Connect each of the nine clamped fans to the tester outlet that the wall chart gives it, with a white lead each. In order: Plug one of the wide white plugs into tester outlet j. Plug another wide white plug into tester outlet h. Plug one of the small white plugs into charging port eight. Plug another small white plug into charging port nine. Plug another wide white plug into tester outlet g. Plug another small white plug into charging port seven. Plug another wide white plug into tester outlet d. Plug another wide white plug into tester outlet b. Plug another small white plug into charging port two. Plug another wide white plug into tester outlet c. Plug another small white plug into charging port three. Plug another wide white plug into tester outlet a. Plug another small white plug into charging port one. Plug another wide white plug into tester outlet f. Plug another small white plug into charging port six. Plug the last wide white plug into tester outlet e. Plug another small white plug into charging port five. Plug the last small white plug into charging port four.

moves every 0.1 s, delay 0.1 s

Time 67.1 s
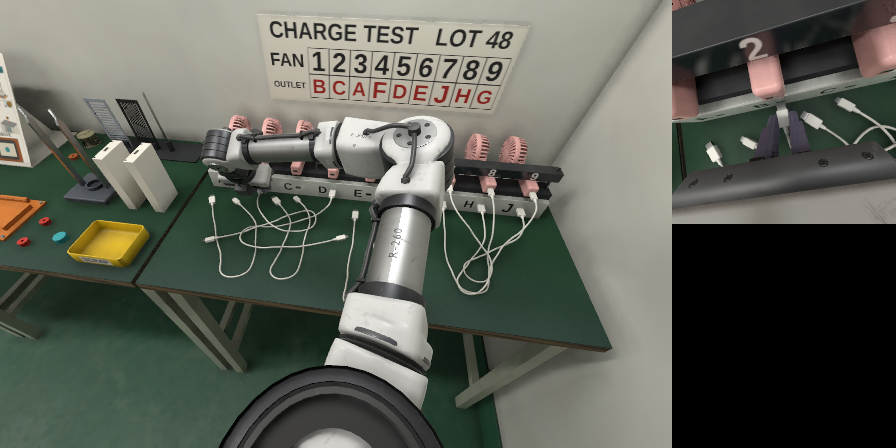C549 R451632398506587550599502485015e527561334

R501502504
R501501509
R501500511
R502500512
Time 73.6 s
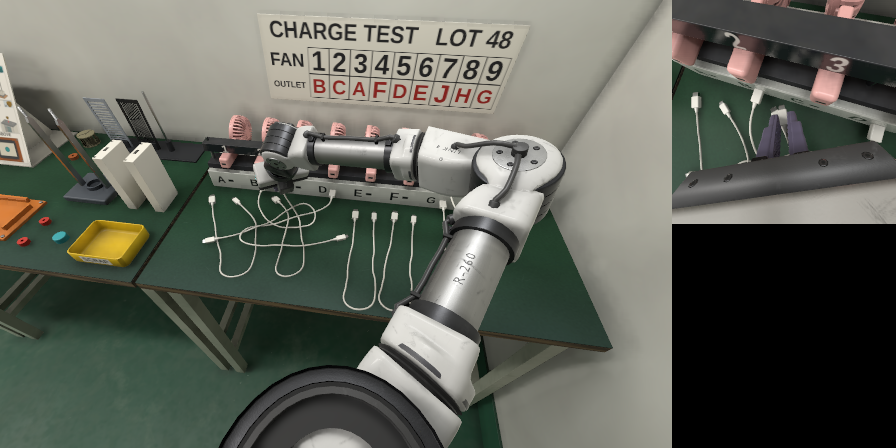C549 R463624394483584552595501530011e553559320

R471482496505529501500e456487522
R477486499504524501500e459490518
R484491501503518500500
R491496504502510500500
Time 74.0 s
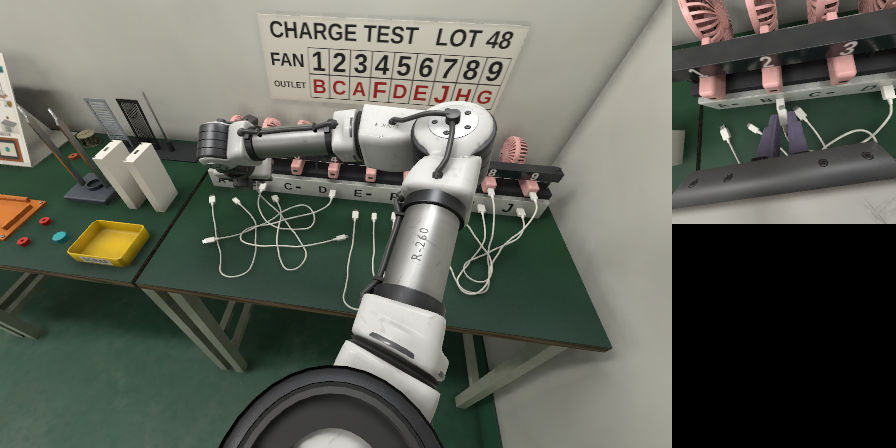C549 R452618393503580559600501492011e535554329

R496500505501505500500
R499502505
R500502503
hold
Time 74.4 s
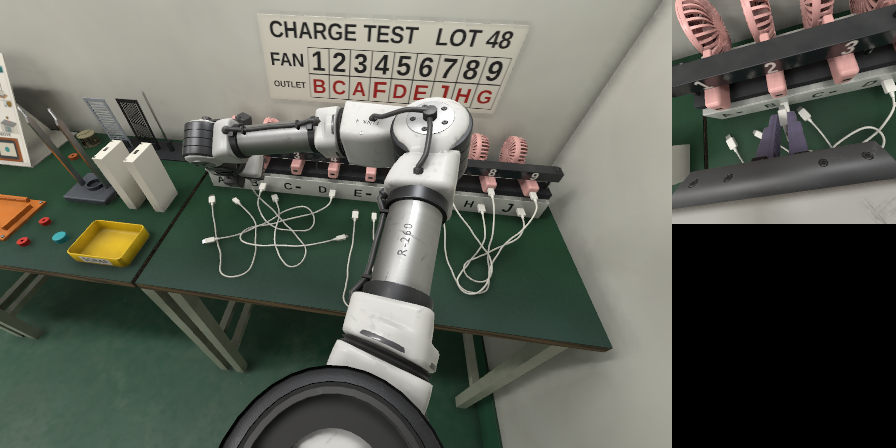C549 R450617394508580560599501485011e529554331

hold
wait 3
R501500504
R502500509
R502500511
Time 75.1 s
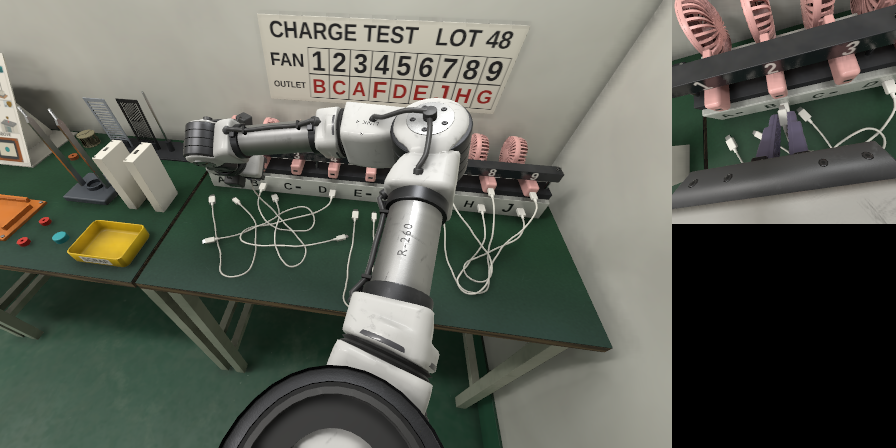C549 R450618395508580560599501485011e529554331

R501500510
R501500510
R501500511
hold
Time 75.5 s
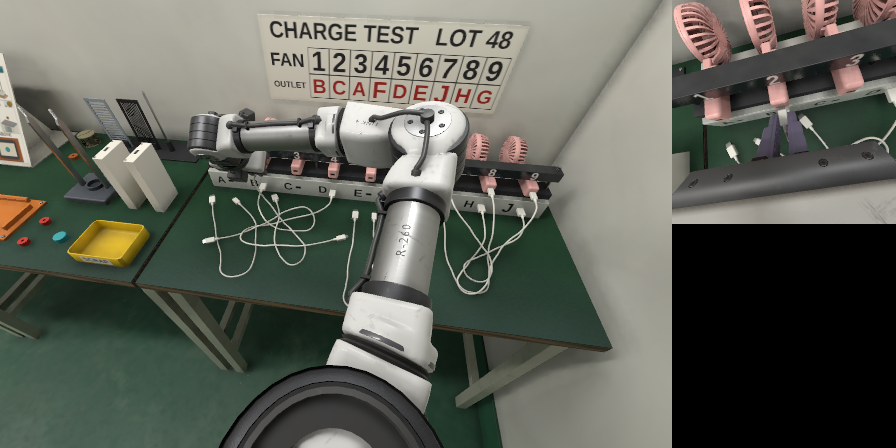C549 R451618399508580559599501485011e529556332

hold
R501500501
R500500498e500496499
R500500497
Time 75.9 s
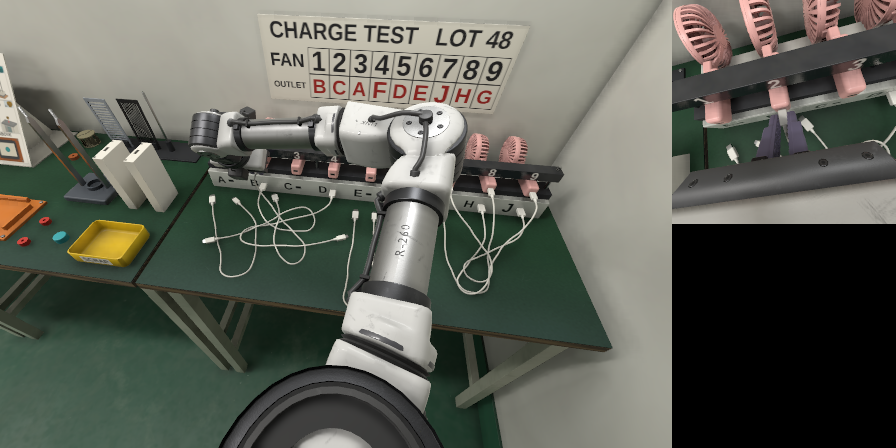C549 R451617400508580559599501485011e529556332

hold
hold
R501500502
R502500506
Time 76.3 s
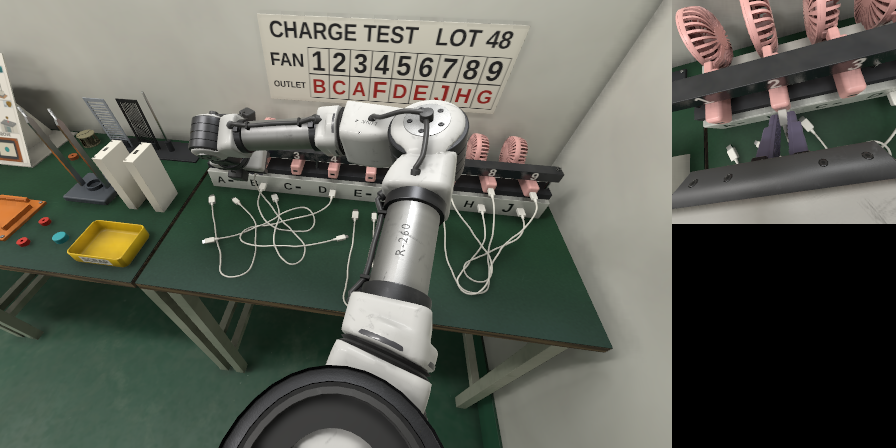C549 R451618400507579560599502485011e529555332

hold
hold
R501500502
R500500500
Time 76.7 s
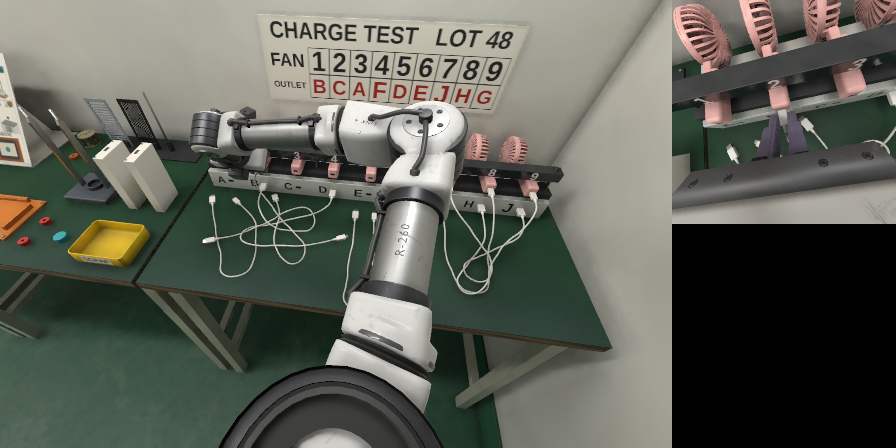C549 R451618400508580559599501485011e529555332

R500500499
hold
hold
R501500500500501500510
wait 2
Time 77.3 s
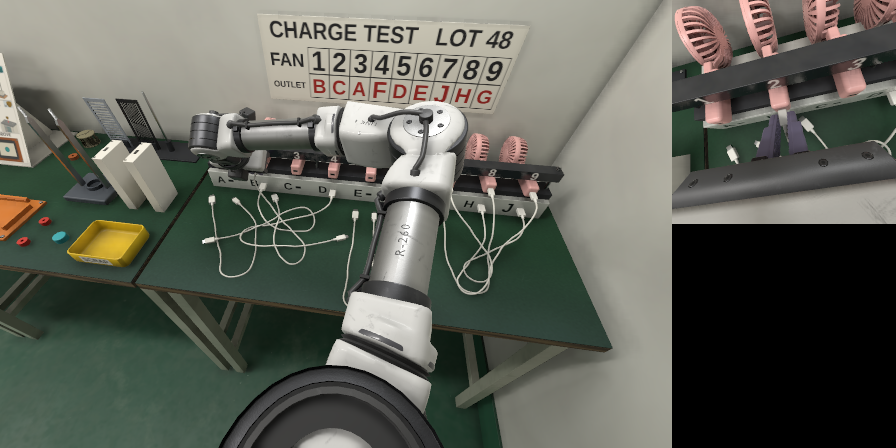C549 R451618400508580560599502485011e529555332

hold
hold
hold
hold
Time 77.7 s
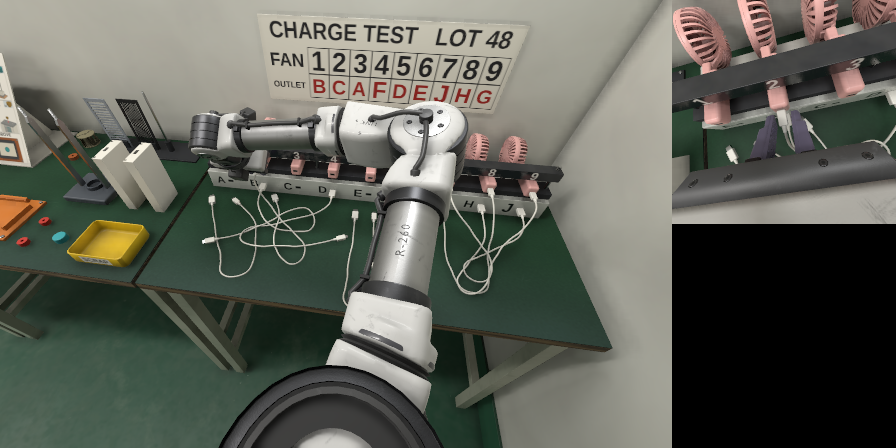C549 R451618400508580560599502484021e529555332

hold
R499490493
R499481485499498500500
R504475477498491500500e519482487
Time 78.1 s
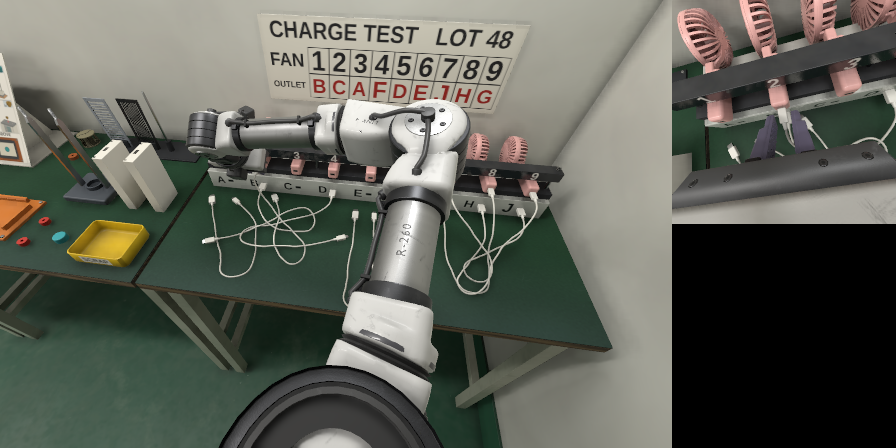C549 R451615398508580560599502485021e529555331

R512478474496483500500e534485480
R520494480494474500500e546498476
R525513490492469500500
R522531499493472499500
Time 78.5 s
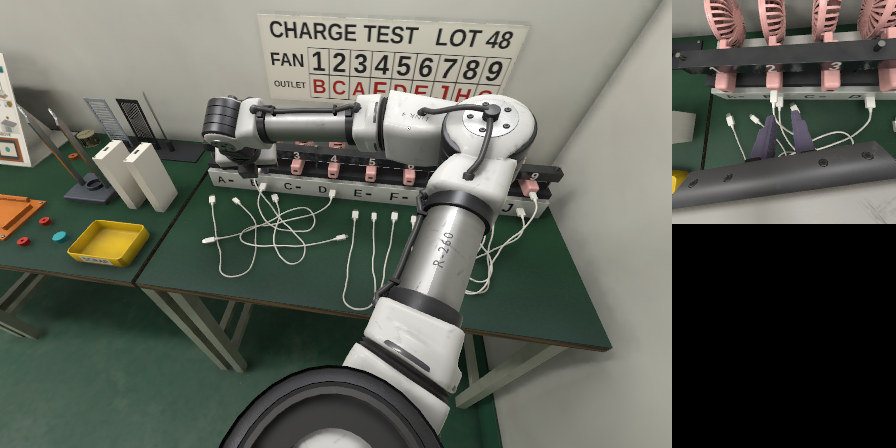C549 R457609389492583555599501514021e542550324

R514541504495479499500
R506539505497488499500e507523501
R501529505e501515503
R499516504e497509504
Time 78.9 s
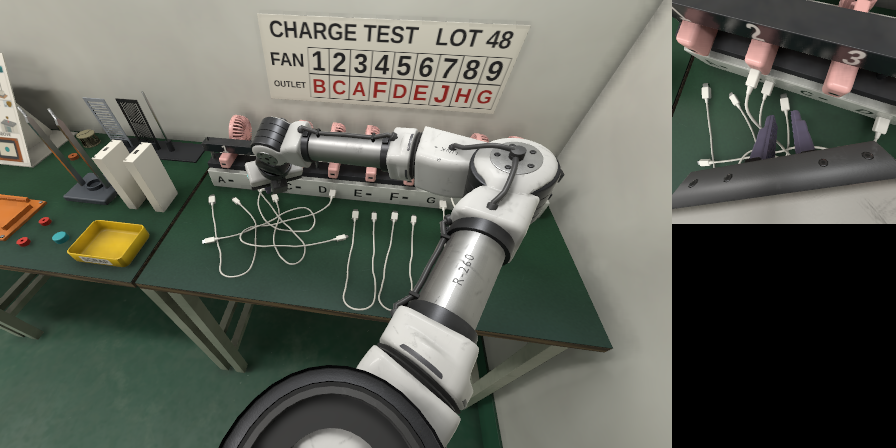C549 R462624390479587546592501539021e552561321

R499509502e498504502
hold
R500501500
hold
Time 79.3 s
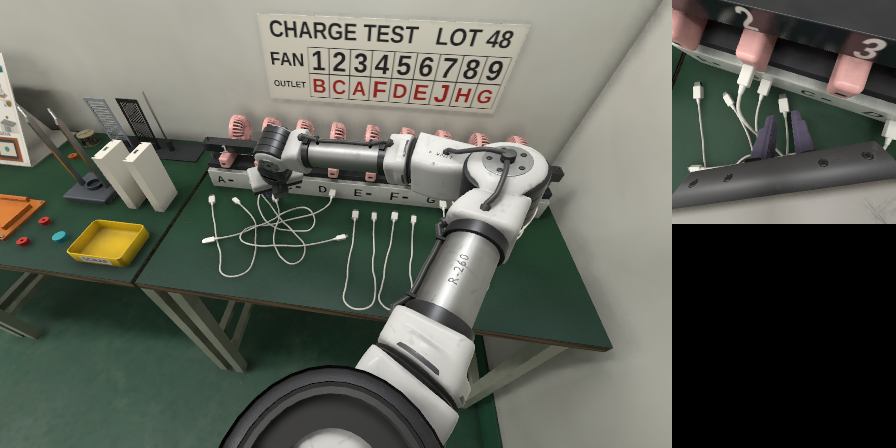C549 R462628391480587546592501539021e551563322

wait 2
R497506506498501499500
R495512511496502498500
R494519512495502498500
R496521510496502498500
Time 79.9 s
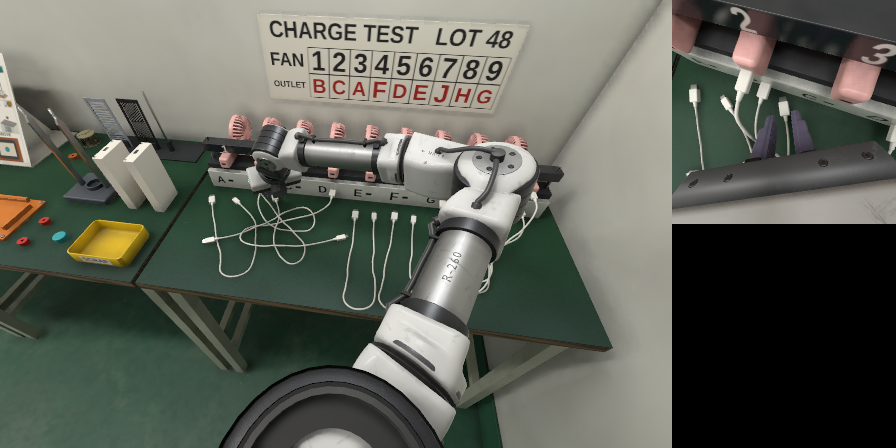C549 R461630394481588543593501537021e548564324

R498518506
R499513503499500500500e496504503
R499507501
R500502500
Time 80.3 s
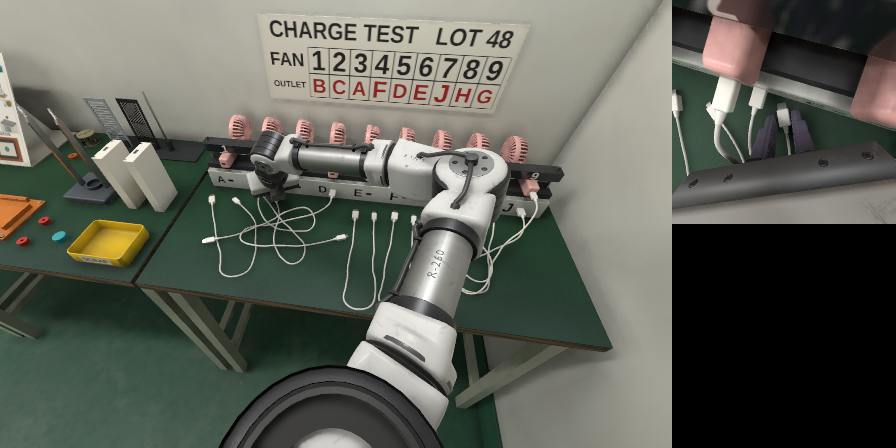C549 R459638397483590540593502536021e545569327

hold
R500502500500500500479
hold
hold
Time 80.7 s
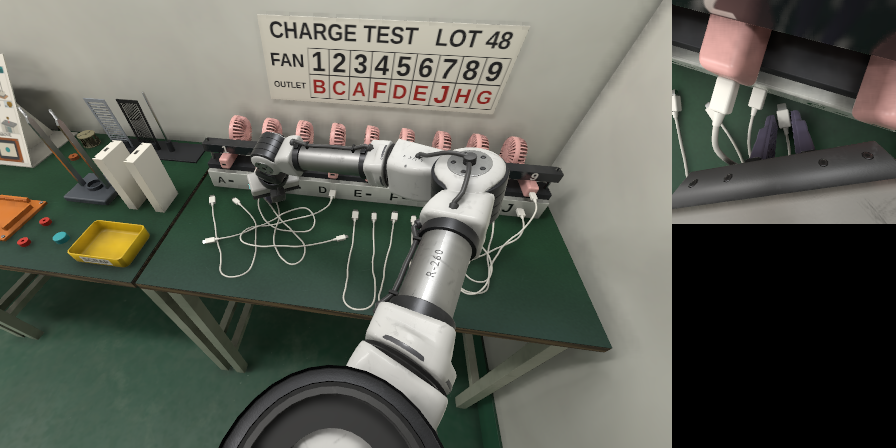C549 R459638397483590540593501536021e544568327

hold
hold
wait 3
R500491499500501500500
R503481498500504500500
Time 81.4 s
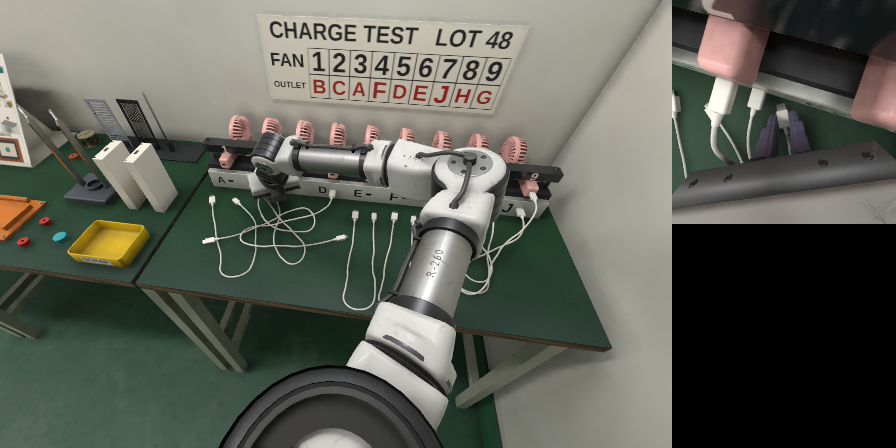C549 R459638397483590540593501536015e544568327

R512479495502513501500
R519484491504521502500e511486491
R524492489506525501500e508485492
R524498489506525500500
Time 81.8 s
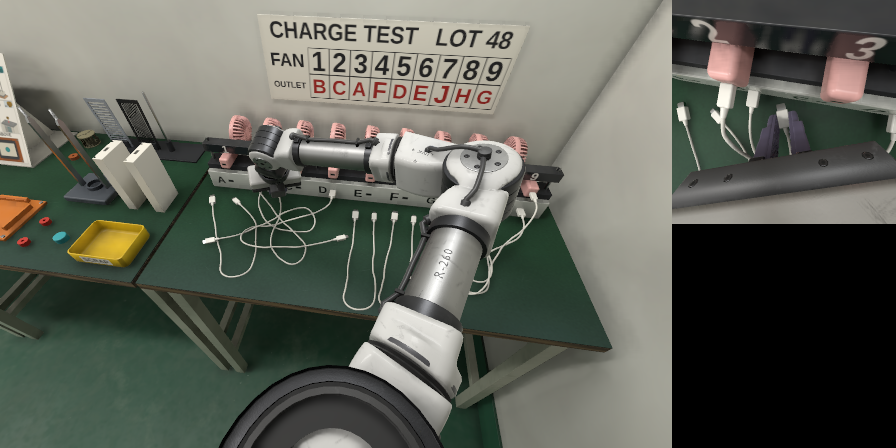C549 R464631395490589545598502519015e547564325

R521502493505521500500
R516503498503516500500
R509505502502509500500
R504505504501504499500
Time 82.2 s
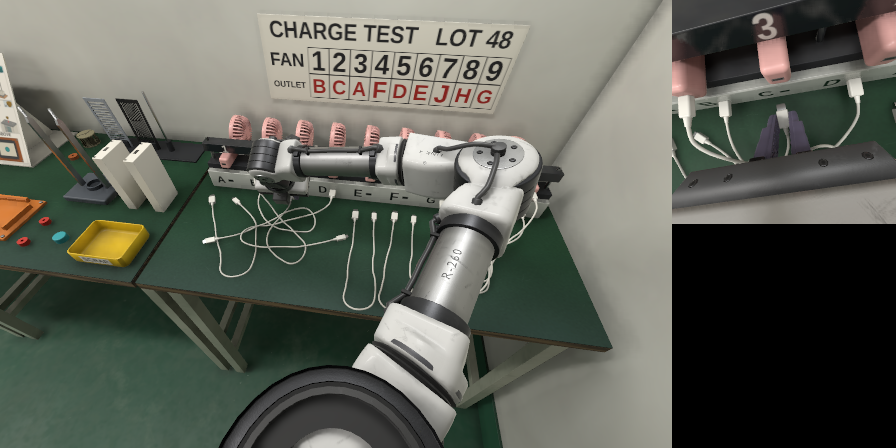C549 R473631392505585552599502488015e549562323

R502504504
R501502503
hold
hold
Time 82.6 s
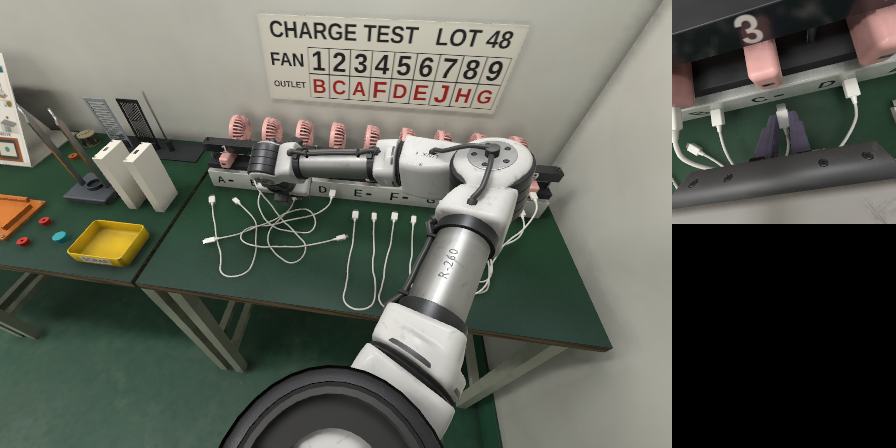C549 R474633393507585553599501485015e548563324

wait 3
R500500504
R501500509500500501500
R501500511e496498502
R502500511e496498502
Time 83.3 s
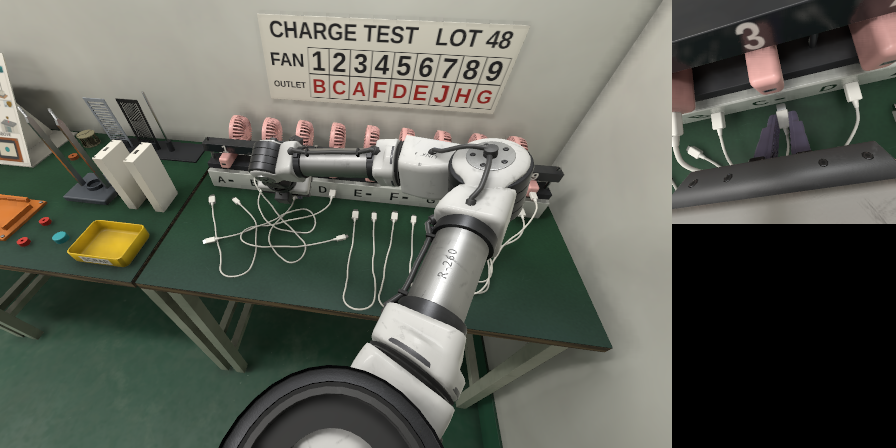C549 R474633395507585553599502485015e548563324

R501500511
R502500513
R502500512
R501500507
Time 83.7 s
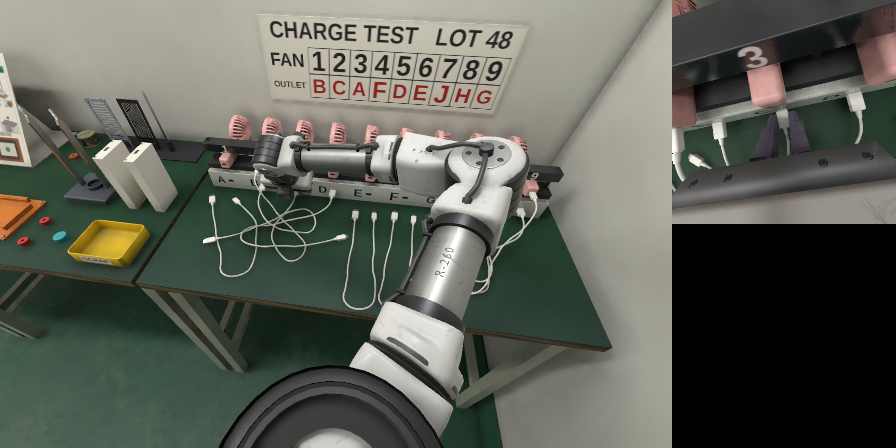C549 R475633399506585552599502485015e547563325

R500500503
R500500500
R500500499
hold
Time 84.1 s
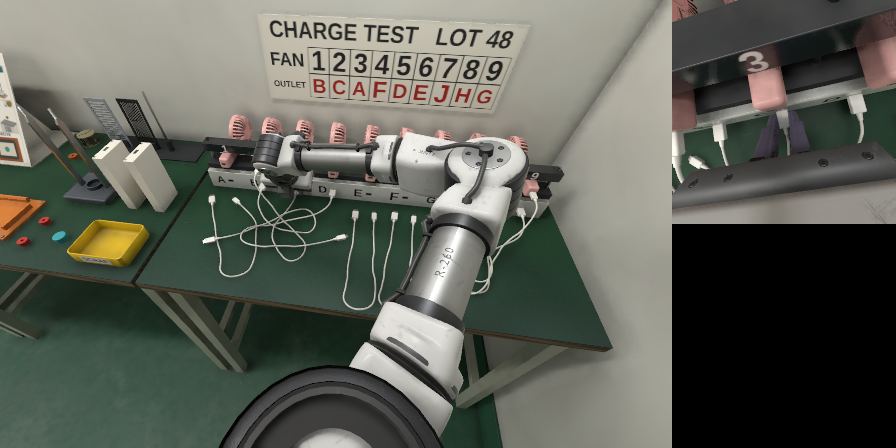C549 R474633398506585552599502485015e547563325

hold
R500500500500500500510
hold
hold
hold
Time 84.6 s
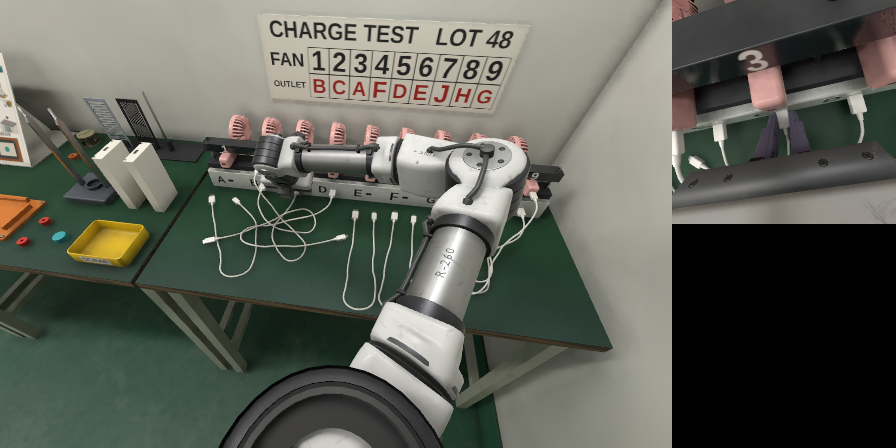C549 R474633398506585553599502485015e547563325

hold
hold
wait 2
R499490494
R498479487
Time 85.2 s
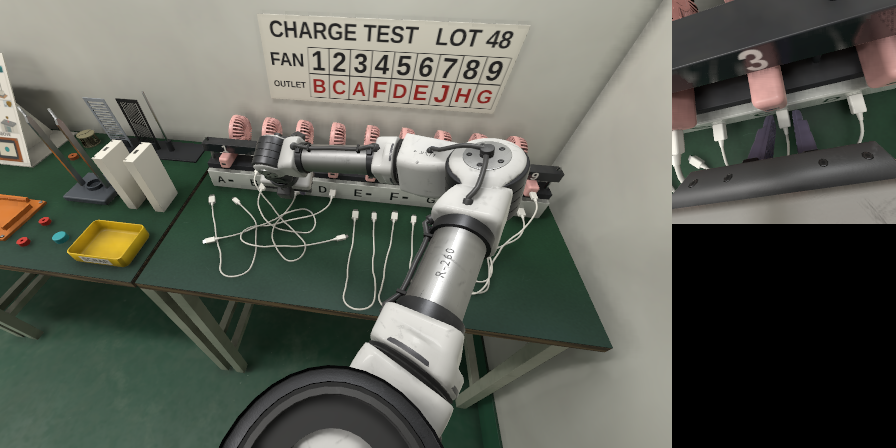C549 R474632398506585553599502485025e547563325

R496466480e504477492
R492459475500499500524e503473491
R481456473499495500500e498473493
R470461475499490500500e492478498
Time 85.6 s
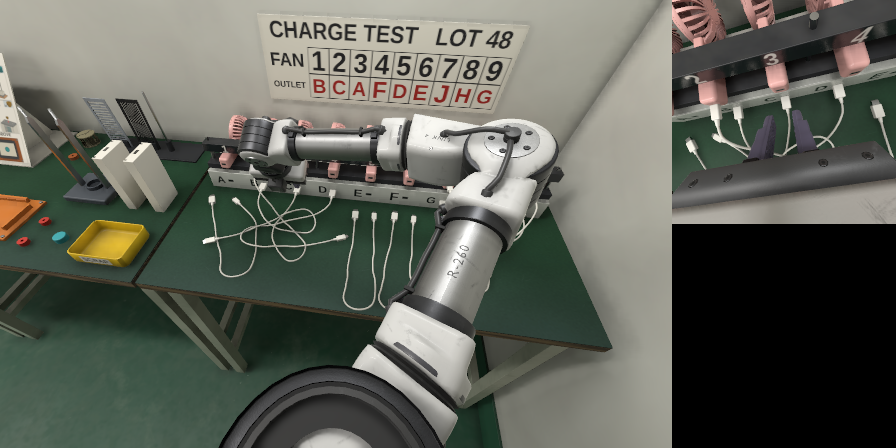C549 R472618389505585553599502486025e549555321

R454476484499484500500e481489508
R442493494498480500500e472502518
R438509502498478499500e466513523
R442519507498479500500e465519523
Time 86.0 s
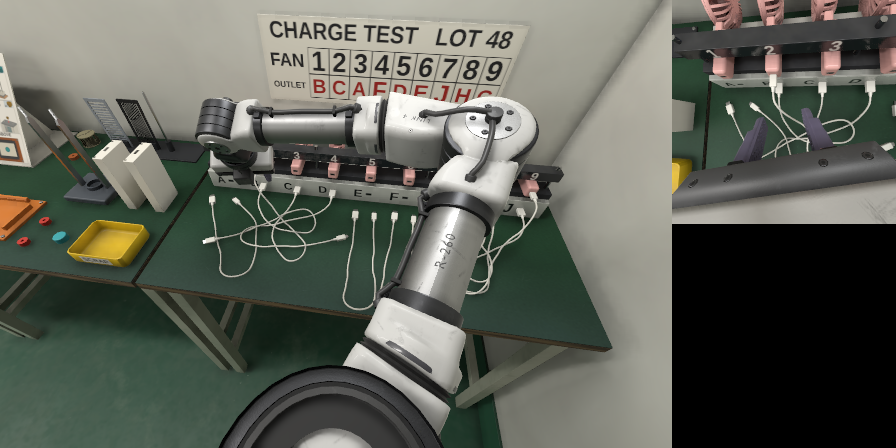C549 R451610383493586551599502511049e542550324

R455529509499484500500e471522519
R470535510500489500500e479522514
R485533508e488521509
R494526506e494515505
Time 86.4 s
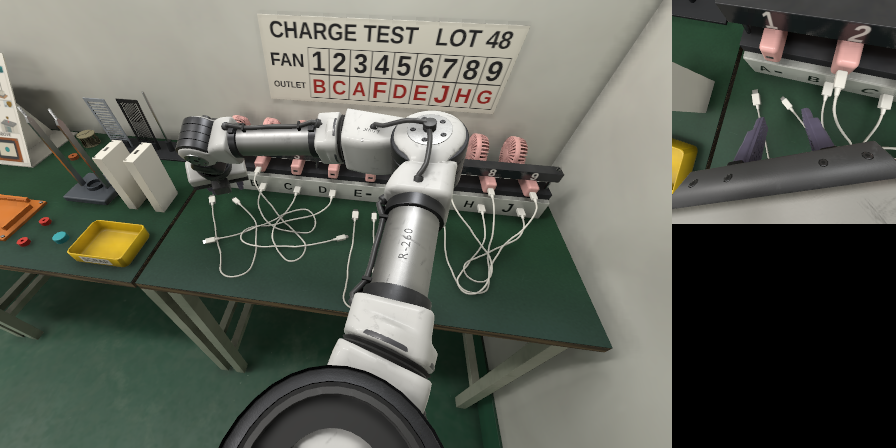C549 R434622387483587547595501531049e530559332

R498516504
R500509502
R501503501500500500500
hold
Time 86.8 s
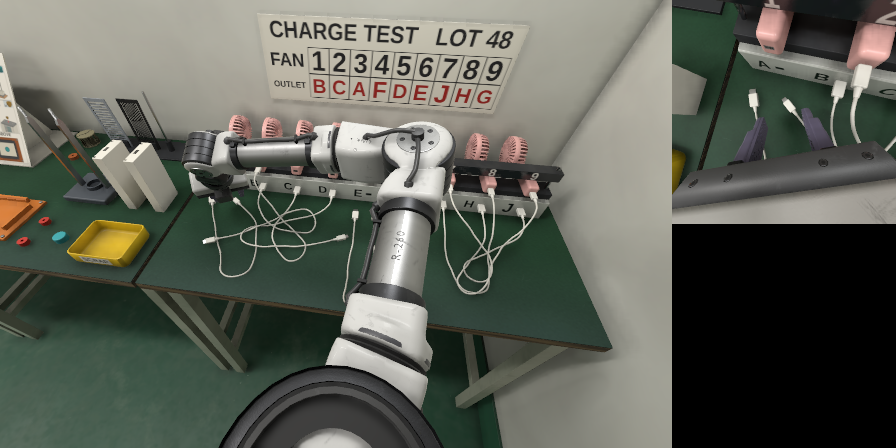C549 R433628388483586547595502531049e528563334

hold
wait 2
R498506506
R496513511
R495519512
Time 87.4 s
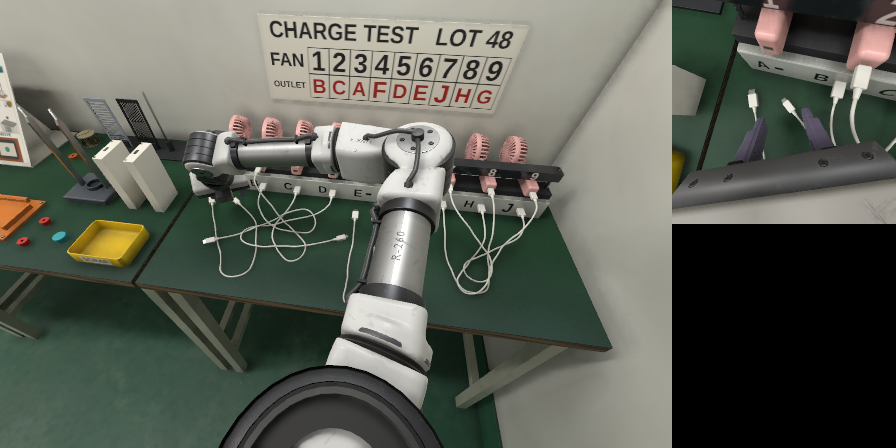C549 R433629390483586547595502531049e527564334

R496521510
R498518506e496508502
R499513503
hold
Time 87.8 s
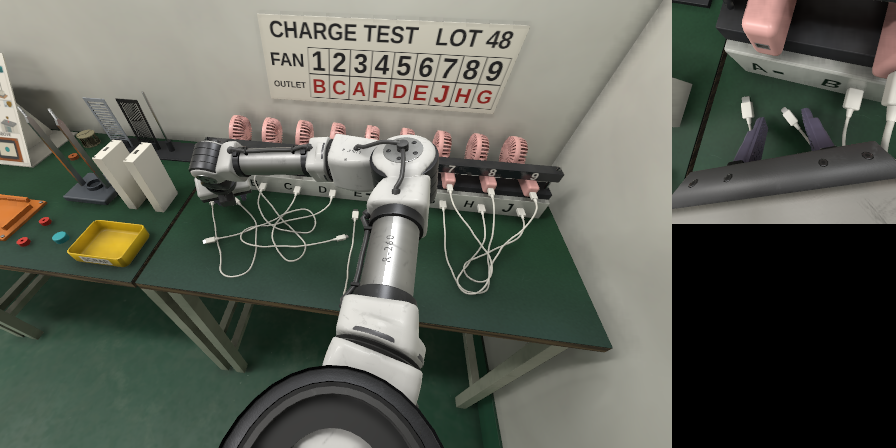C549 R432637394483587547595502531049e524569336

hold
R500501500499500500460
R500501500499500500460
R500501500500500500460
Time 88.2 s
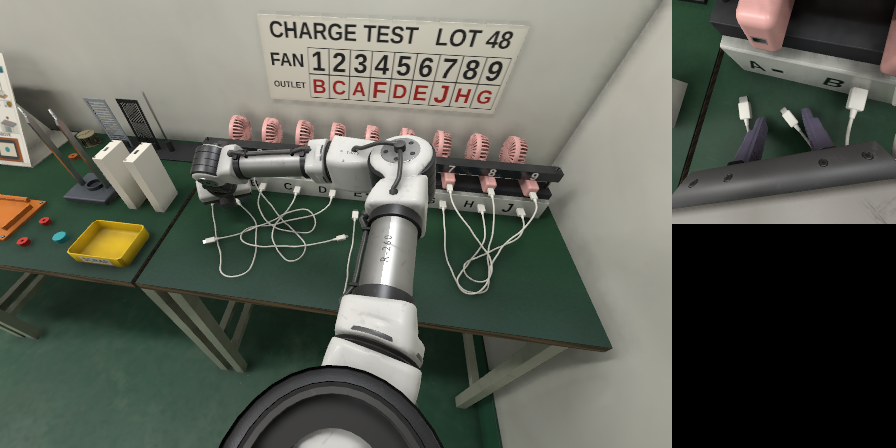C549 R431638394483586547595501531049e524569336

hold
R500501500500500501465
hold
hold
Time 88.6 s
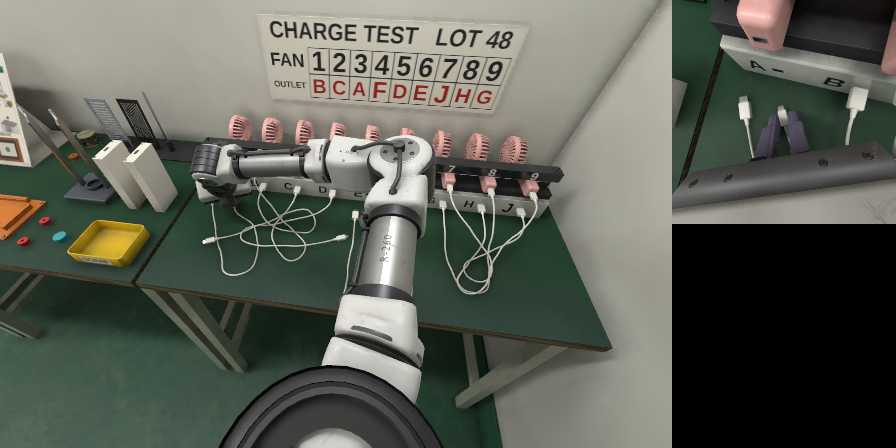C549 R432638394483587547595501531012e524570336

hold
hold
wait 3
R499489500
R500476500
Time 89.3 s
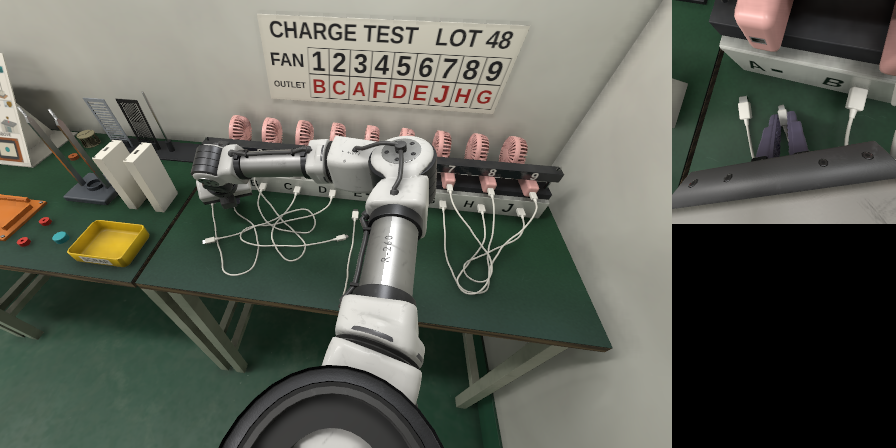C549 R432638394483587547595502531011e524570336

R502460500500501500500e504477496
R507450500500502500500e505471494
R518446499500506500500e513469490
R532452497500510500500e519472487
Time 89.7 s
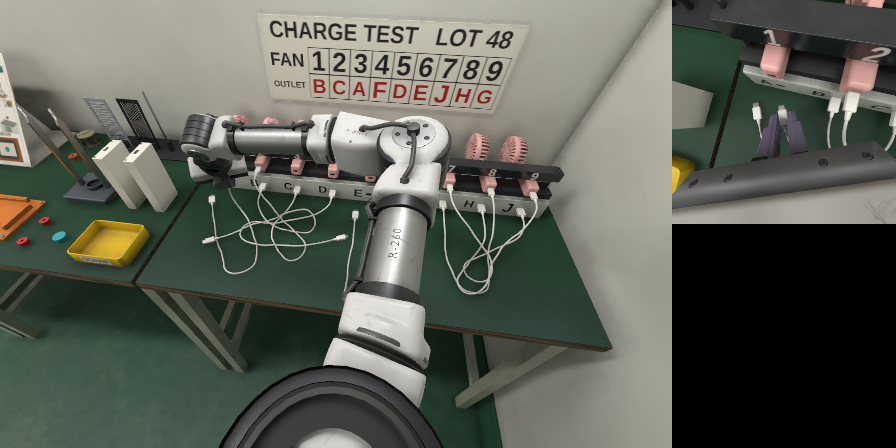C549 R434620394484587547596502529011e526561334

R547471494500515500500e529478483
R558492492500519500500e535488481
R560507492500520500500e535495481
R557514493500519499500e531500483
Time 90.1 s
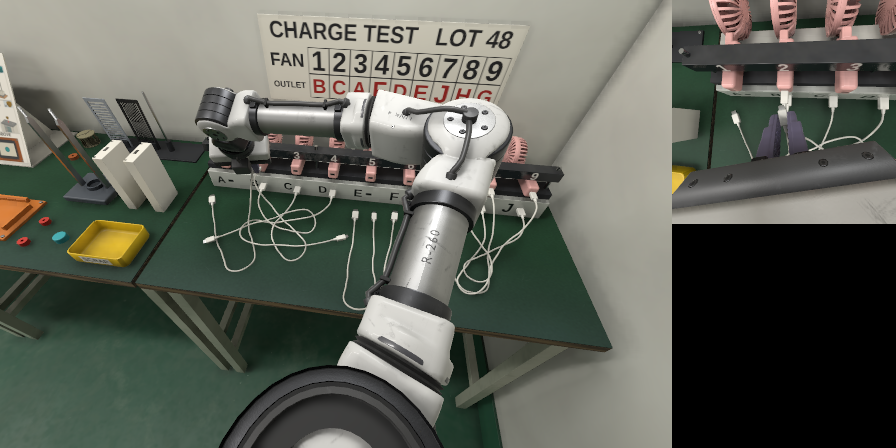C549 R454610391495586550600502506011e538552327

R546515496500515499500e524501486
R534512500500511500500e516501490
R521509503500507500500e509502495
R511506505
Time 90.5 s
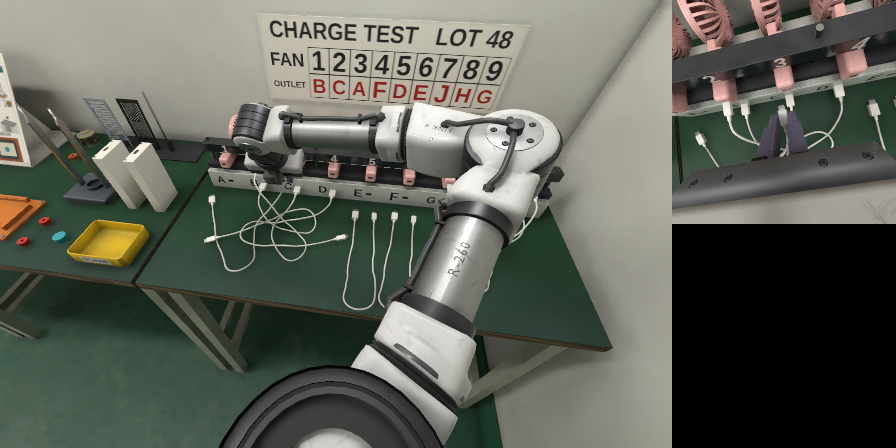C549 R472616390505586550599502486011e548552321

R504504505
R501502503
hold
hold
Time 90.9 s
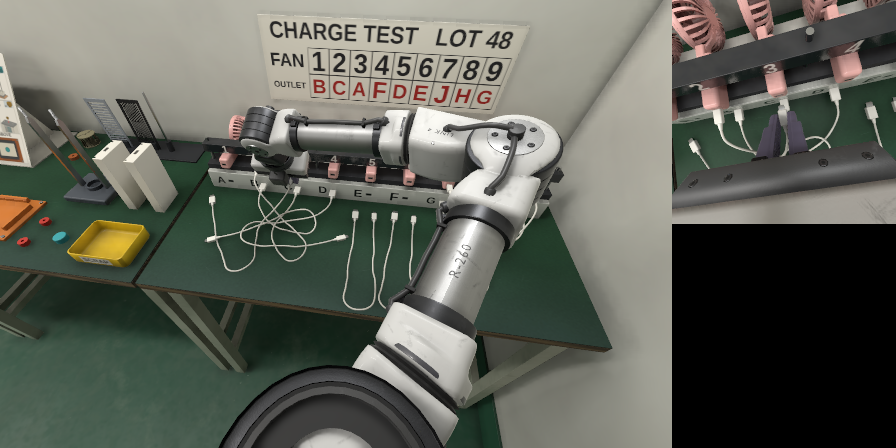C549 R474617391506586550599502485011e549554321

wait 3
R501500505
R502500509
R502500510
R501500510
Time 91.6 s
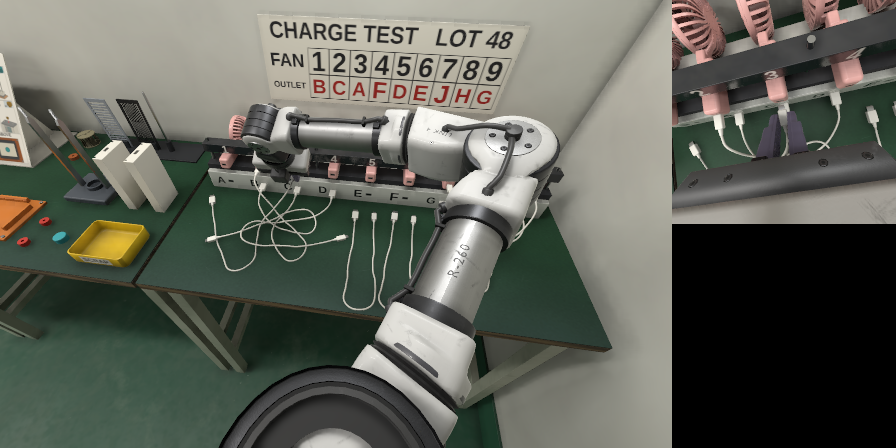C549 R474617394506586550599502485011e549554321

R501500510
R502500511501500499500
R502500510
hold
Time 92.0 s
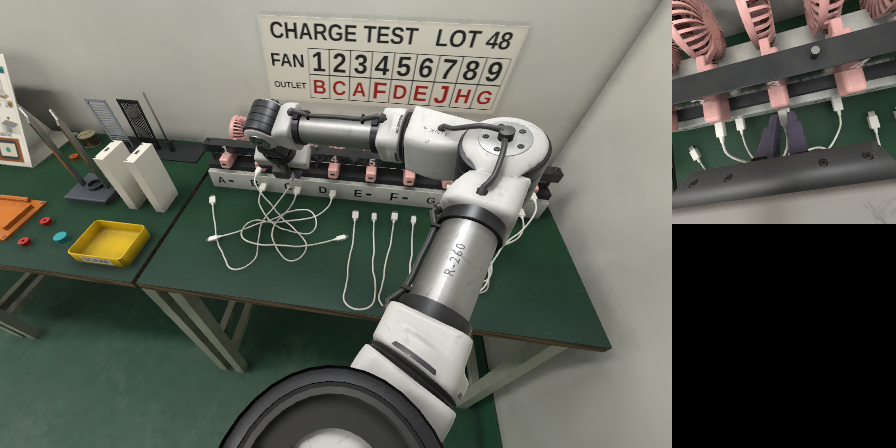C549 R474617397506587549599501485011e548555323

R501500502
R500500499
R500500498
hold
